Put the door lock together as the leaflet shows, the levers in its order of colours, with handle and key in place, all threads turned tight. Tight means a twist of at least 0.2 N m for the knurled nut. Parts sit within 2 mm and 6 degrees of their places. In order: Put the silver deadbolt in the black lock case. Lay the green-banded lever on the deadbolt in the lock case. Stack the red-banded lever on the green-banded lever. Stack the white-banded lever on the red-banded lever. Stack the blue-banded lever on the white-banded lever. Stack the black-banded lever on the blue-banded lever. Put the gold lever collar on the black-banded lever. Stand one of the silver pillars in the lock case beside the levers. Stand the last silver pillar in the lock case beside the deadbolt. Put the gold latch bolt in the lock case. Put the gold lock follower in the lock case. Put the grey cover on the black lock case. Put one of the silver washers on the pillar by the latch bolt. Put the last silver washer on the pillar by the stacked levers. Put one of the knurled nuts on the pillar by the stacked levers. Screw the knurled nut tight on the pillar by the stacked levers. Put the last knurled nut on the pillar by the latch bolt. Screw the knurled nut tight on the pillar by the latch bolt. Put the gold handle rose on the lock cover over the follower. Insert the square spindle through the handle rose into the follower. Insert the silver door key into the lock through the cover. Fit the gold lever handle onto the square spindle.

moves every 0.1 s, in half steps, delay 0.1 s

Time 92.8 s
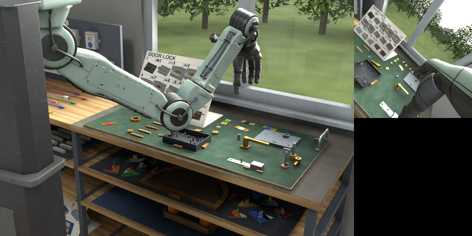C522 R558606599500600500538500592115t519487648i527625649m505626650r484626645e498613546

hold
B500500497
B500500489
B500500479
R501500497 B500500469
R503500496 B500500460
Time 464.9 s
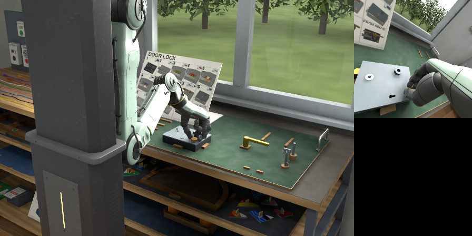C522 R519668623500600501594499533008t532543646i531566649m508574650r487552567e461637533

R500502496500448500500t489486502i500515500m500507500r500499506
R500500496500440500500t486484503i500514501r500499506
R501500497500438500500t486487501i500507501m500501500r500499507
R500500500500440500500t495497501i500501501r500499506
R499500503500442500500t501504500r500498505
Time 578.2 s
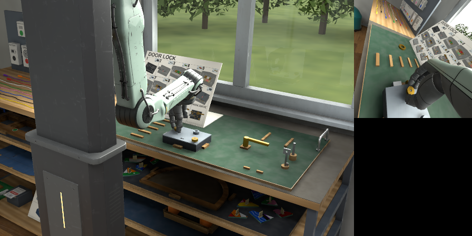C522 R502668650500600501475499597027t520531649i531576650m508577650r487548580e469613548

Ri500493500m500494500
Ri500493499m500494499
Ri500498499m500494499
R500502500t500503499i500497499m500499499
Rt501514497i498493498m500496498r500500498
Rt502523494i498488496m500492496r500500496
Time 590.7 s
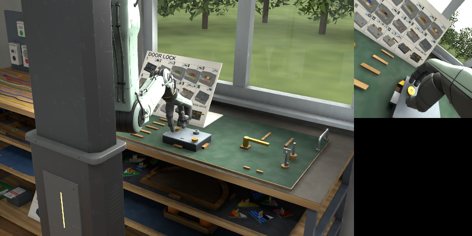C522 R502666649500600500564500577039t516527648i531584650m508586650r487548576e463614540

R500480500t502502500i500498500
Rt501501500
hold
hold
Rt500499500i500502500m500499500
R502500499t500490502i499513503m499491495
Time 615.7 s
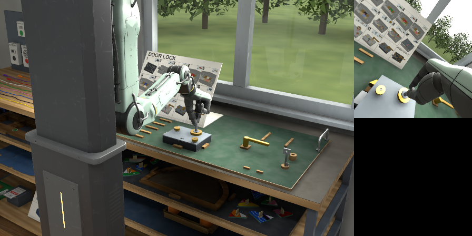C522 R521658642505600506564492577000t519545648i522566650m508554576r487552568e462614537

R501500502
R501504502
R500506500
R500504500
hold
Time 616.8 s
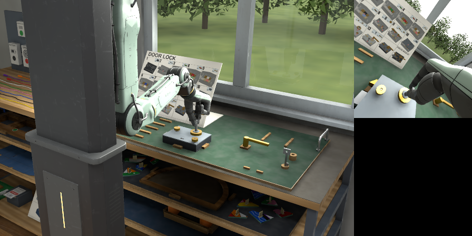C522 R521659642506600508564490577000t519545648i522566650m508554576r487552568e462614536

R501514502
R500518500
R500520500
hold
R500502500
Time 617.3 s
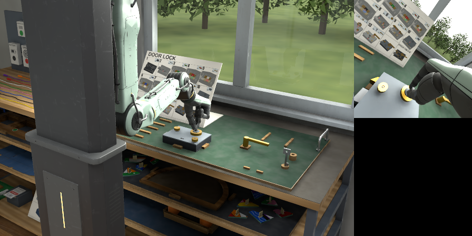C522 R521664642506600508564490577000t519545648i522566650m508554576r487552568e462614536

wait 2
R500500500t502509498i502490497
Rt499500500i500499500
Rt500499500i500501500
hold
Rt501500499i500501499
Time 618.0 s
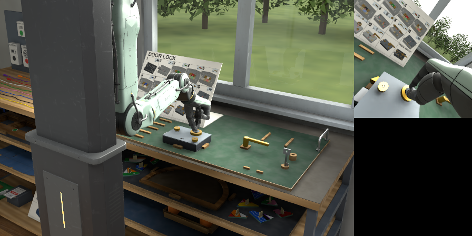C522 R521664642506600508564490576000t519543649i522567651m508554576r487552568e462614536

Rt501499500
Rt500495500i499505500m500500501r500500501
Rt500494500i499507500m500501504r500498505
Rt500495500i499506500m500498508r500497508
Rt501499500i500502500m500498510r500497508
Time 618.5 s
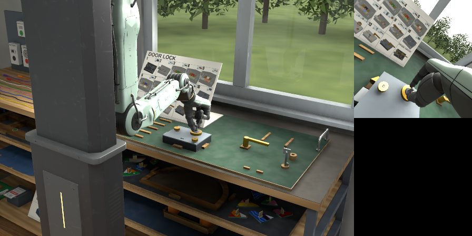C522 R521664642506600508564490576006t519538648i521573650m508555578r487550570e462614536

R500494500m500499505r500499506
R500484500m499501504r500500504
R500470500m500500503r500500503
R500460500m500500503
R500466500m500500502
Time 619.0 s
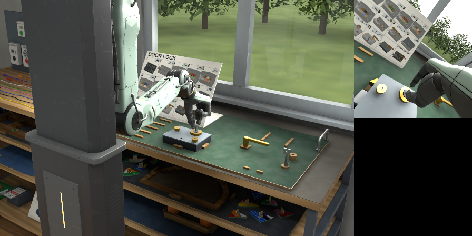C522 R521661642506600508564490576006t520538648i521574650m508553587r487549579e462614536

Rm500500502
hold
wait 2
Rt500499501i500502501
Rt499488503i500515503m499501511
Rt499470503i502531503m498514538
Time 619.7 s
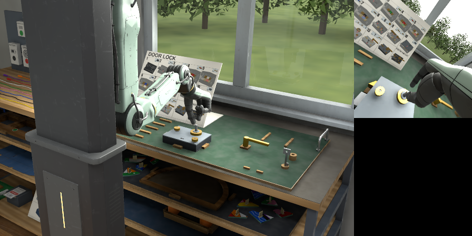C522 R521656642506600508564490576007t520538648i521575651m508553590r487548580e462614536

Rt500458500i506540500m499548556
Rt501462497i506536496m501563547
Rt501475496i508522496m502556522
Rm502532503
Rm501514499
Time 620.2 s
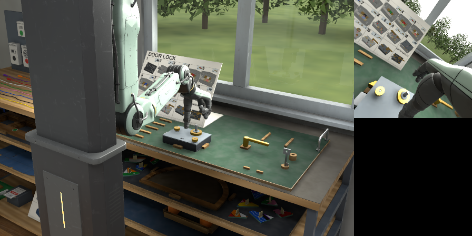C522 R521656642506600508564490577099t520494650i527620651m507604650r487548580e462614536

Rm500506499
R513498491t500505501i500494501m500495500
R535498477t500509501i500490501m500490500
R557498461t500511501i500488501m500488500
R572498451498498501500t499511500i500489500m500489500
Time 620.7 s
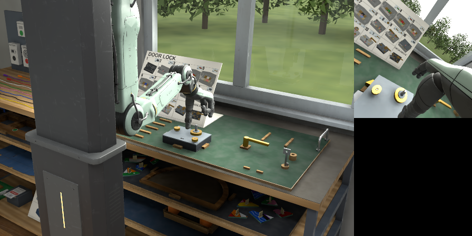C522 R525656640506600508564490577109t520492649i531619650m508620650r487548580e462614536

R580498445t499510500i500490500m500490500
R585498442496496502500t499511500i500489500m500489500
R587500441496496502500t500511500i500489500m500489500
R587498441496496502500t500511500i500489500m500489500
R587498441496496500500t500510500i500489500m500489500
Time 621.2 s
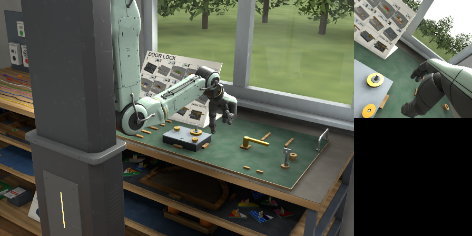C522 R547656625504600506561493579074t519509649i531602650m508602650r487548580e465614539

R587498438494496501500t500510500i500489500m500489500
R587500438495496503500t500510500i500489500m500489500
R588498440496496502500t500509500i500489500m500489500
R587498441496496502500t500509500i500489500m500489500
R587500441496496502500t500510500i500489500m500489500
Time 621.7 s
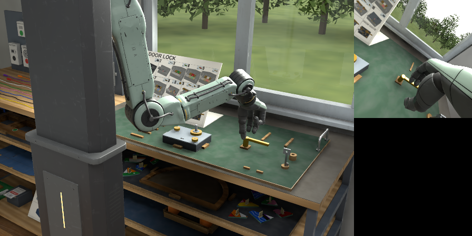C522 R571655608502600503558496582042t519524649i531584650m508585650r487548580e479613545

R583500443t500510500i500494500m500494500
R580498445497498499500i500498500
R572498451496498500500t501504499i499496499m500496499r500500499
R562498459t501500500i500498500m500498500r500500501
R549500465t500503500m500498500r500500501
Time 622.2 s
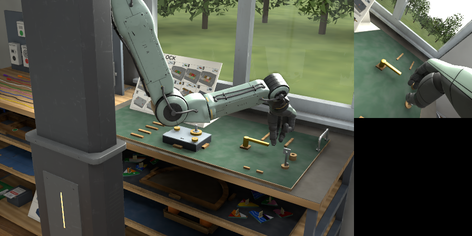C522 R593655592500600501555499583020t519536649i531575650m508575650r487548579e497608545

R540500472t500504499i500499499m500499499r499500500
R527498482t501512497i499495498m500494498r500500497
R511498492t500501500i500501500m499500500r500500499
Rt500503500i500499500m500499500
Rt499495502i501503501m500503501r500500502
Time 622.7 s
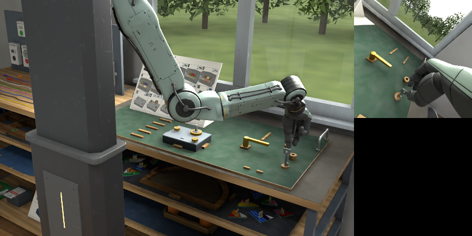C522 R603655586500600501555500583007t520544647i530570649m508570649r486548578e505605544

Rr500500501
hold
R498502501t500498500i500502500m500502500
R491508505t500497500i500503500m500503500
R484514508
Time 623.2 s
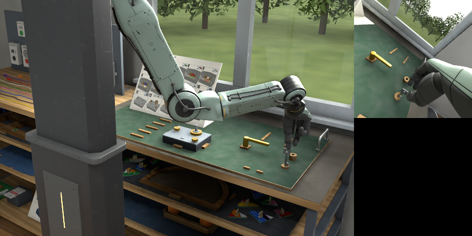C522 R602656586500600500555500583016t519539649i531574650m508573649r486548580e505605544

R488522506
R495528503
R500526500
R500520500
R500510500
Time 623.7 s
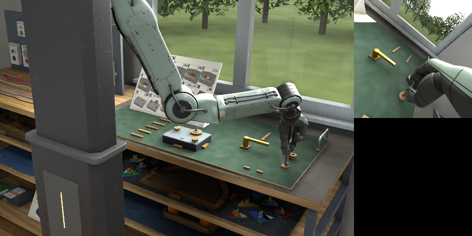C522 R600662587500600500555500583020t519536649i531576650m508576650r486548580e503606544

hold
hold
Rt500505500i500497500m500497500
Rt500506500i500496500m500496500
Rt500506500i500496500m500496500
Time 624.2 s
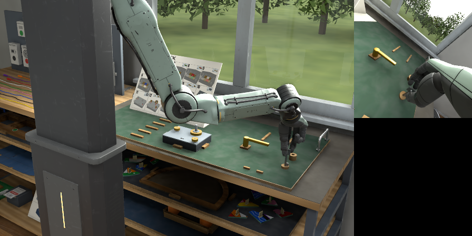C522 R600663587500600500555500583017t519538649i531574650m508574650r486548580e503606544

Rt500505500i500496500m500495500
Rt500505500i500496500m500495500
Rt500505500i500495500m500495500
Rt500505500i500495500m500495500
Rt500505500i500495500m500495500
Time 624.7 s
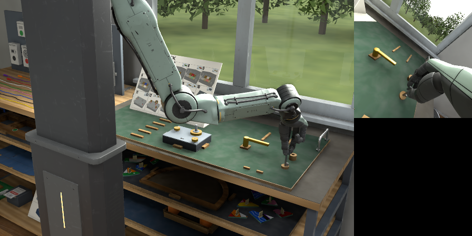C522 R600663587500600500555500583002t519546649i531568650m508567650r486548580e503606544

R500498500t500502499i499499500m500499500
R500492500t501509496i499497498m500498498r500500499
R500488500t502516494i498494497m499495496r500500496
R500484500t502520492i498491496m499492495
R500482500t502518493r500500496
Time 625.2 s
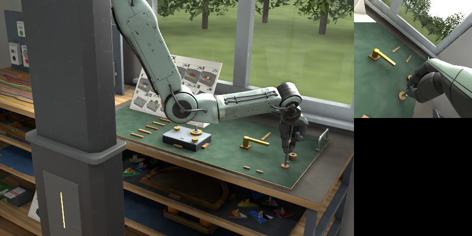C522 R600661587500600500555500583000t520548648i531567650m508566649r486548577e503606544

R500478500r500500497
R500480500r500500497
Rr500501497
Rr500501497
hold
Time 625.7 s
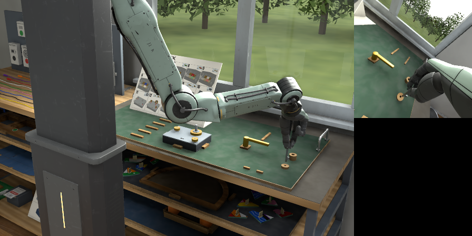C522 R600657587500600500555500583000t519549648i531567650m508565649r486549572e503606544

Rr500501497
R491488505
R474470511
R452460521r500501498
R431464532500498500500
R416472537
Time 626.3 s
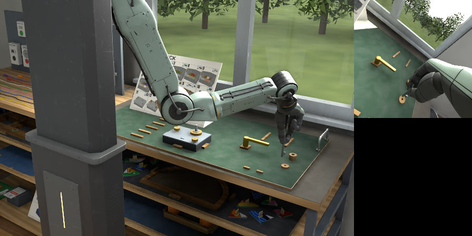C522 R595651589500600500555499583000t519549648i531567650m508565649r486550569e498608545

R409478541503498501500
R405484543
R403490544
R404492546501498502500
R404494546
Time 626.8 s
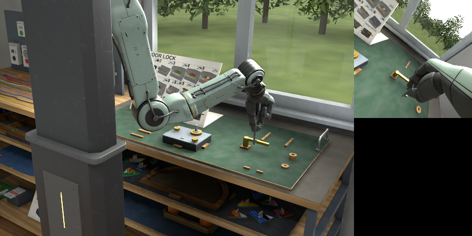C522 R570646601501600501554498584000t519549648i531567650m508565649r486551567e479613544

R405498543503498501500
R405500543
R403502544503498501500
R403502544
R403506544
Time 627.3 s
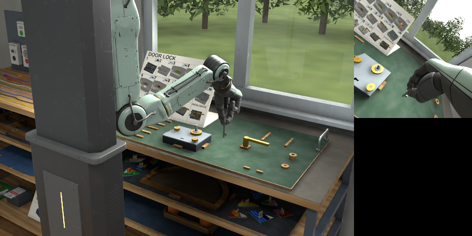C522 R546645612501600502553497585000t519549648i531567650m508565649r486551567e463614538

R405510543503498501500
R409512541
R417514539t502516494r500501500
R427518534503498501500
R440522527
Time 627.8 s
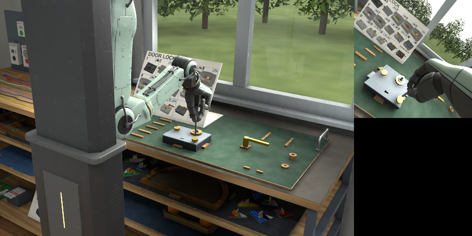C522 R518648625501600503552496585000t519549648i531567650m508565649r486551567e456613528

R454524520
R469524514
R484518508
R493510504501498502500
hold
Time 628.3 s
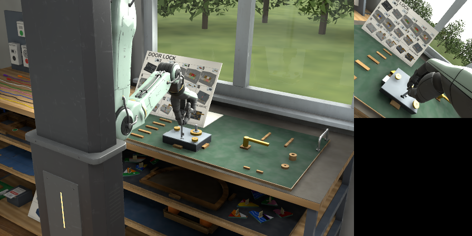C522 R506654630501600504552496585000t519549648i531566650m508565649r486552567e456613524

hold
hold
hold
R500502500
R502504499
R502504499
